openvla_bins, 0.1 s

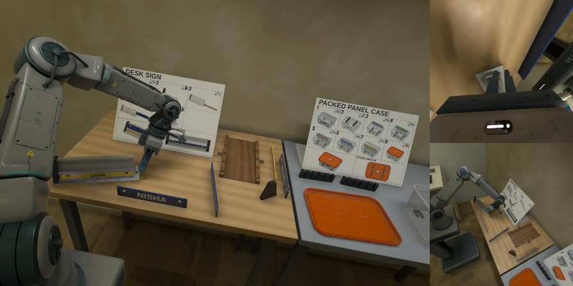R -249 82 866, -42 89 17, 23 29 -93, 13. Camera 1496, 14 -81 -57

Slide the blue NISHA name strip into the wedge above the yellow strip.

138 126 116 135 136 133 90
